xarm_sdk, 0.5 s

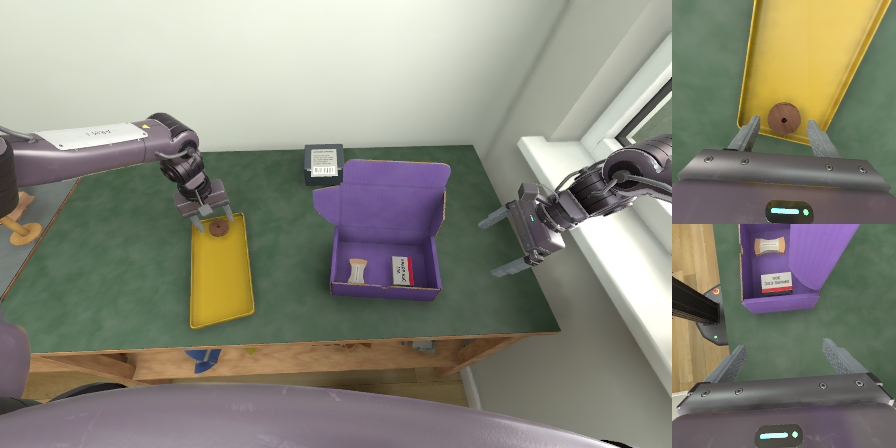R 484 -295 133, -2 47 -88, 100 3 -1, 110. L 553 373 40, 1 0 -100, -53 85 0, 67. Base. Head 6 54. Camera 129 7 673, 58 6 -82, 10 -100 0
right.set_servo_cartesian([483.5, -295.0, 133.3, -179.7, -27.8, 91.7])
right.set_gripper_position(850)
left.set_servo_cartesian([552.6, 373.3, 39.7, -179.9, 0.3, -148.2])
left.set_gripper_position(519)
base.move(0.0, 0.0, 0.0)
head.move(5.6, 54.3)

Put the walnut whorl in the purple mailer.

right.set_servo_cartesian([483.4, -294.8, 133.3, -179.7, -27.8, 91.7])
left.set_servo_cartesian([553.1, 373.1, 18.3, -180.0, 0.3, -148.2])
